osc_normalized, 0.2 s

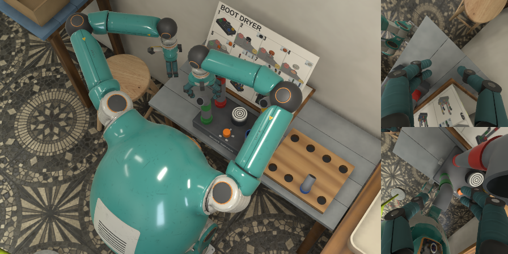R 346 82 244, 3 -1 -100, 66 -75 3, 62, tips 0 -40 145, 12 39 146, -12 39 147. L 412 288 152, 0 -1 -100, 76 65 -1, 50, tips 0 34 145, 12 -33 146, -12 -33 147. Base. Camera -292 -485 1701, 31 32 -89, 63 -77 -6

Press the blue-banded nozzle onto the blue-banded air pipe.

[-0.029, -0.095, 0.198, 0.002, -0.001, -0.107, 0.01, 0.000, 0.000, 0.000, 0.000, 0.000, 0.000, 0.000, 0.001, -0.007, 0.000, 0.000, 0.000, 0.000, 0.000, 0.000, 0.21, 0.000, 0.000, 0.000, 0.000, 0.000, 0.000, 0.000, 0.000, 0.000, 0.000, 0.000, 0.000]
